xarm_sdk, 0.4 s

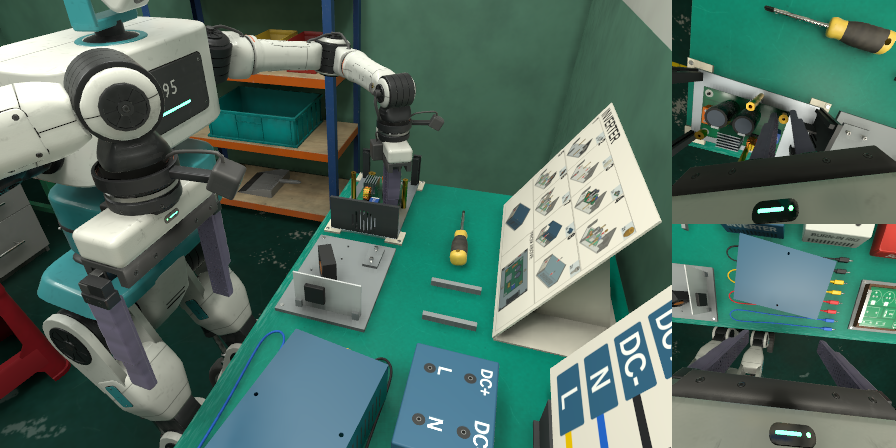R 356 -277 208, 0 0 -100, 0 -100 0, 128. L 430 293 38, 0 0 -100, 48 -88 0, 23. Base. Camera 647 -531 579, -32 76 -57, 93 37 -3
right.set_servo_cartesian([356.3, -276.7, 208.1, -179.9, 0.0, 0.0])
right.set_gripper_position(850)
left.set_servo_cartesian([430.1, 293.4, 38.2, 179.9, -0.1, 28.8])
left.set_gripper_position(152)
base.move(0.0, 0.0, 0.0)

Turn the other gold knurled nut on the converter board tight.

right.set_servo_cartesian([356.3, -276.6, 207.6, -179.9, 0.0, 0.0])
left.set_servo_cartesian([430.3, 293.5, 38.2, 179.8, -0.1, 73.9])
left.set_gripper_position(59)
